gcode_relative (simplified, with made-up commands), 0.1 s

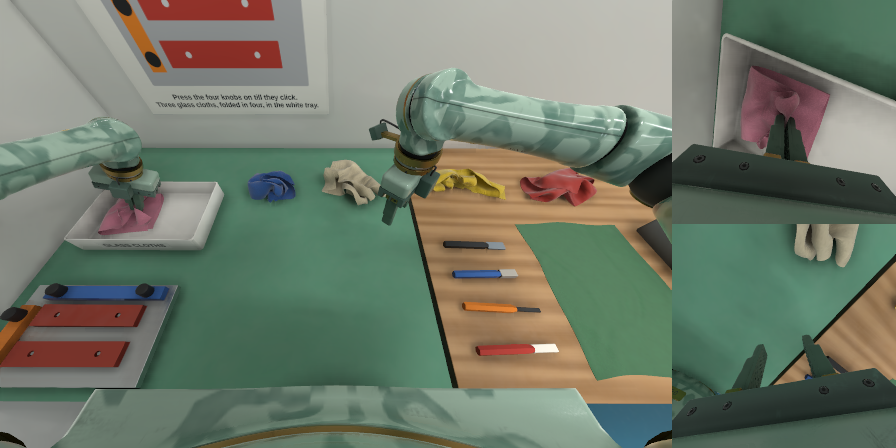R 455 -123 932, 0 1 -100, 77 -64 -1, 50. L 547 524 836, -5 41 -91, 11 -90 -42, 3. Base. Head 0 55. Camera 168 0 1291, 57 0 -82, 0 -100 0

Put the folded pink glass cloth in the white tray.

T2 G91 G1 X0.8 Y-1.6 Z0.1 A0.0 B0.0 C0.0 S4.8
